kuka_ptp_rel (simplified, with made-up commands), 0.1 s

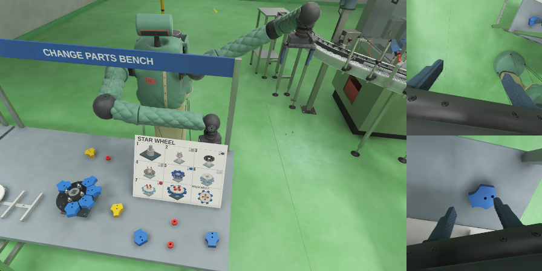R joints 95 -7 -96 87 -85 84 -105, 610 363 66, -1 -1 -100, -32 95 -1, 70. L joints 35 119 -10 98 120 -112 2, 418 740 513, 0 0 -100, 0 -100 0, 110. Torso joints 583. Base. Camera 1503 354 970, -75 -2 -66, -5 100 3

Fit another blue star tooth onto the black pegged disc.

R: PTP_REL {A1 -0.30, A2 -0.26, A3 -0.26, A4 -0.24, A5 -0.24, A6 -0.27, A7 0.04}
L: PTP_REL {A1 -0.04, A2 0.03, A3 0.06, A4 0.05, A5 0.03, A6 0.01, A7 0.06}
